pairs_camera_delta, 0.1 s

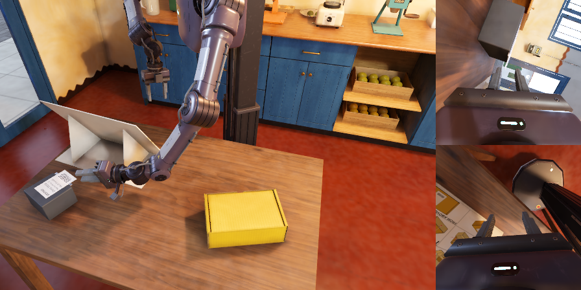R -269 -214 1335, -3 87 49, 87 -23 44, 60. L -477 109 1057, -99 6 14, -15 -62 -77, 28. Base. Camera 844, 1 -77 -63

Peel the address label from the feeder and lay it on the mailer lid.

R: position x=+0 y=+0 z=+0 | L: position x=-19 y=+1 z=+6 | base forward=+0 left=+0 turn_left=+0.0
